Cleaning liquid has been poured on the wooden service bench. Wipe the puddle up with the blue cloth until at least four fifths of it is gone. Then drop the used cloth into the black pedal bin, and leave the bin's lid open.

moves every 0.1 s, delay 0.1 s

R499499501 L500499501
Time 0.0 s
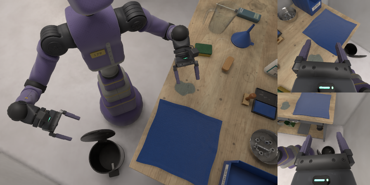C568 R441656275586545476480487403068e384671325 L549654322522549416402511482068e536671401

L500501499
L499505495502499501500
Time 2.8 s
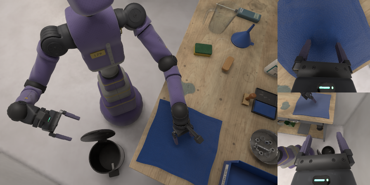C568 R441656275586545476480487403068e383671325 L551700270524584451410500455068e531662349

L500510502
L500506502
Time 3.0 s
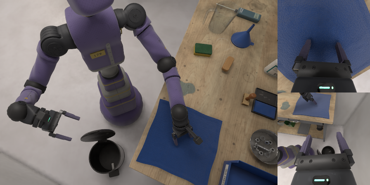C568 R441656275586545476480487403068e383671325 L551703269524584451410500455068e530662349

L499503502
hold
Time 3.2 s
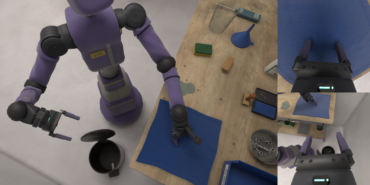C568 R441655275586545476480487403068e383671325 L551704269524584451410500455068e529663348

hold
L500499502
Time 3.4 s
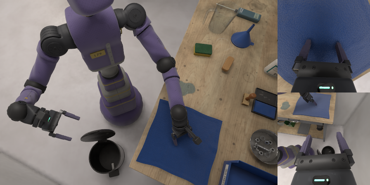C568 R441656275586545476480487403068e383671325 L551705269524584451410500455068e529663348

hold
L500500502
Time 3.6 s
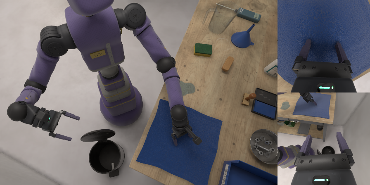C568 R441656275586545476480487403068e383671325 L551704269524584451410500455068e529663348

L500502502
L500504502
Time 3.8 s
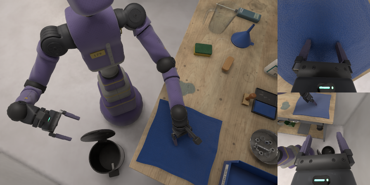C568 R441656275586545476480487403068e383671325 L551705269524584451410500455068e529663348

hold
hold
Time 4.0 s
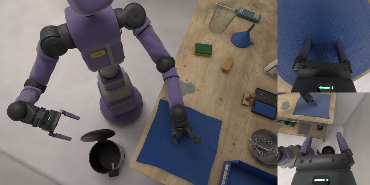C568 R441655275586545476480487403068e383671325 L551705269525584451410500456068e529663348

L500503502500500501486
L500503503
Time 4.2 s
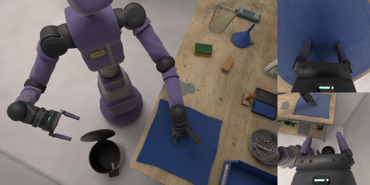C568 R441656275586545476480487403068e384671325 L551705269525584451410500456068e529663348

L500502503501500500490
L500502504501499500490
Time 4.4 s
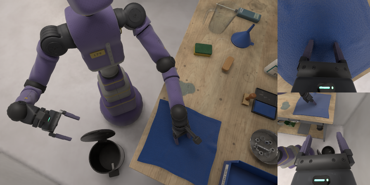C568 R441656275586545476480487403068e384671325 L551705269524584451410500456054e529663348

L500502504500499500490
L500502504500500500490
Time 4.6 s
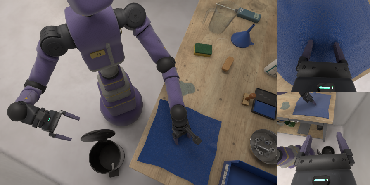C568 R441656275586545476480487403068e384671325 L551705270525584451411500455057e529663348

L500502505501500501490
L501502505501500501490
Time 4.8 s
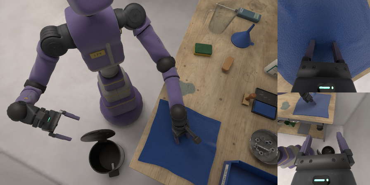C568 R441656275586545476480487403068e383671325 L551705270525583451411500455047e529663349

L501502504500500500490
L501502504500500500490
